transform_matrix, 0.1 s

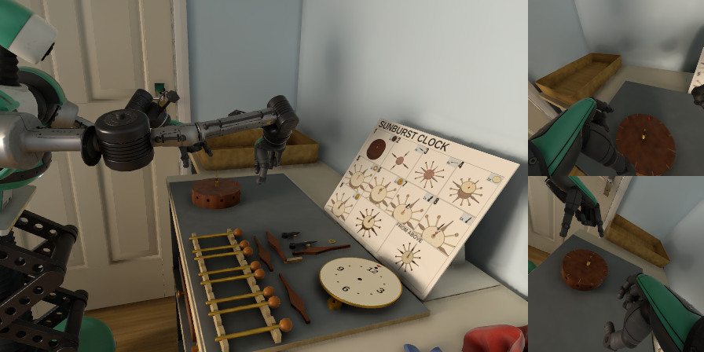R 666 -160 117, -12 3 -99, 19 98 1, 29, tips 16 13 113, 17 71 108, 6 44 74, -10 40 66, -22 39 60. L 535 15 127, 36 -34 -87, -70 -72 -1, 72, tips 15 12 123, 16 -105 124, 6 -43 74, -10 -40 66, -22 -39 59. Base. Camera 398 -1029 457, 29 89 -34, 95 -30 3
right matrix: -0.974 0.191 -0.122 0.666 0.189 0.981 0.033 -0.160 0.126 0.009 -0.992 0.117; gripper: 0.029; thumb: 0.016 0.013 0.113; index: 0.017 0.071 0.108; middle: 0.006 0.044 0.074; ring: -0.010 0.040 0.066; little: -0.022 0.039 0.060
left matrix: 0.619 -0.699 0.359 0.535 -0.612 -0.715 -0.338 0.015 0.493 -0.011 -0.870 0.127; gripper: 0.072; thumb: 0.015 0.012 0.123; index: 0.016 -0.105 0.124; middle: 0.006 -0.043 0.074; ring: -0.010 -0.040 0.066; little: -0.022 -0.039 0.059
base: 0.000 0.000 0.000

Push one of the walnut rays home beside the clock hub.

right matrix: -0.999 0.044 -0.022 0.673 0.044 0.999 -0.003 -0.179 0.022 -0.004 -1.000 0.101; gripper: 0.018; thumb: 0.017 0.022 0.106; index: 0.018 0.066 0.108; ring: -0.010 0.040 0.065
left matrix: 0.619 -0.699 0.359 0.535 -0.612 -0.715 -0.338 0.015 0.493 -0.010 -0.870 0.127; middle: 0.006 -0.044 0.073; little: -0.021 -0.039 0.059
